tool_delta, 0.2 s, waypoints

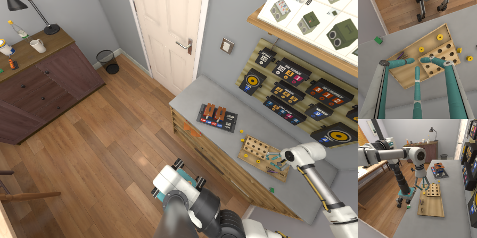R 575 925 122, -1 100 1, 1 -1 100, 20, tips 0 -16 200, 14 8 199, -14 9 199. Base. Camera 1044, -1 91 40, 100 1 0

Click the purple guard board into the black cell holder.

R460447517501499520499t500500500i500500500m499501500 B500500500
